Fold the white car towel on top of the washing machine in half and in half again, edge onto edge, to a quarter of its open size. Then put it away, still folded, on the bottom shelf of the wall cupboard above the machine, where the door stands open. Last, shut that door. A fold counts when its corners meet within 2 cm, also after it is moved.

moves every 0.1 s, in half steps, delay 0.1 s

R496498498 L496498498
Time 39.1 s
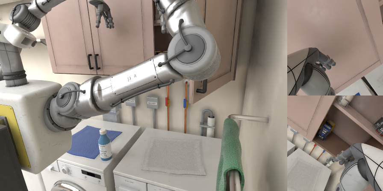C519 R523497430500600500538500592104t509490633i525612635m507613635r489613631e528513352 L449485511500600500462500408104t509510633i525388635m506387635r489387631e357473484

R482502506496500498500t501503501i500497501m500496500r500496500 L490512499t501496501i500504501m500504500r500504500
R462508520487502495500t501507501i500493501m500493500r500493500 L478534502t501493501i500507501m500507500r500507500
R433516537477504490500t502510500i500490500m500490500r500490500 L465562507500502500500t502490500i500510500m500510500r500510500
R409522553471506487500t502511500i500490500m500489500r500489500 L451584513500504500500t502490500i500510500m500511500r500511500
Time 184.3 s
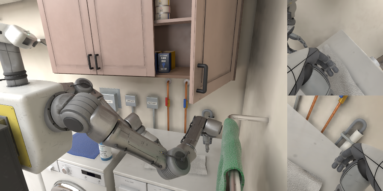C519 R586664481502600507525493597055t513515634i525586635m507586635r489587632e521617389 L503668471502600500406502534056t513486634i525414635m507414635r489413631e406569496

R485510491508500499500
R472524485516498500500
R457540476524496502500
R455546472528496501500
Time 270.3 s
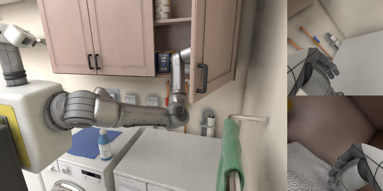C519 R585551522535582546550442565005t517540634i525561636m506562636r489563632e528585425 L467623496513599506409514462039t514477634i525422635m507422635r489421632e356588517

R498502498
R498488498t498487503
R500470498
R506454501498502500500
R515446507496504502500
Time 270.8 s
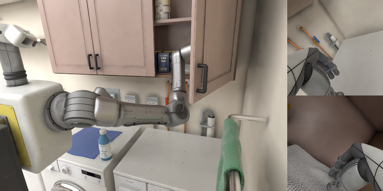C519 R586548522534582546550443565014t515532636i525561636m506562636r489563632e529583426 L467623496513599506409514462039t514477634i525422635m507422635r489421632e356588517

R525446512494504505500t500501500
R532452515492504505500t502509499
R529460513494504503500t502511498
R521470510496504502500
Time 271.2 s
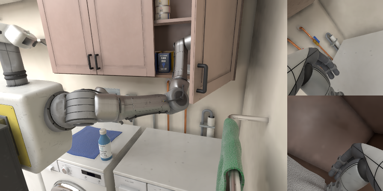C519 R592539525533585541554448566013t515533636i525561636m506562636r489563632e529570432 L467623496513599506409514462039t514477634i525422635m507422635r489421632e355588517

R511482505
R502490500
hold
Rt500501500
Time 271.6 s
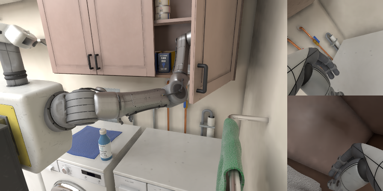C519 R595536526532586539555449566007t517539635i525561636m506562636r489563632e528564435 L467623496513599506409514462039t514477634i525422635m507422635r489421632e355588517

R498498498498500498500
R512504497494498497500
R527510493489494495500
R539516490485492493500
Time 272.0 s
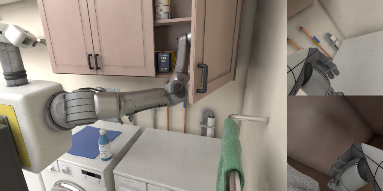C519 R597537526533587537553450568006t517539635i525561636m506562636r489563632e528563435 L467623496513599506409514462039t514477634i525422635m507422635r489421632e355588517

R543518490483492492500
R545518490483492492500
R543518490483492492500
R537516490485492493500
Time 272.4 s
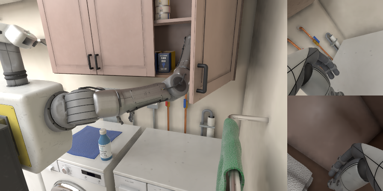C519 R607541524536589529547456577006t517539635i525561636m506562636r489563632e529556435 L467623496513599506409514462039t514477634i525422635m507422635r489421632e355588517

R529512491489494493500
R515504492493496495500
R502500496
R496498496500500500500
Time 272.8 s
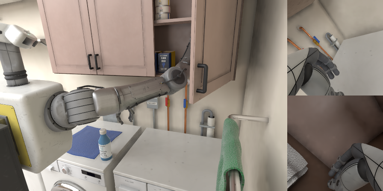C519 R613544523538589524542461582006t517539635i525561636m506562636r489563632e528549437 L467623496513599506409514462039t514477634i525422635m507422635r489421632e355588517

hold
hold
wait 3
R492498497
hold
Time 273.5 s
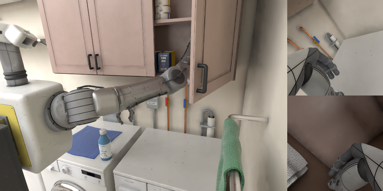C519 R613544523538590524542461582006t517539635i525561636m506562636r489563632e527548437 L467623496513599506409514462039t514477634i525422635m507422635r489421632e355588517

hold
R494496497
hold
R494498499498498496500
R496498500493492489500
R496498502490486483500
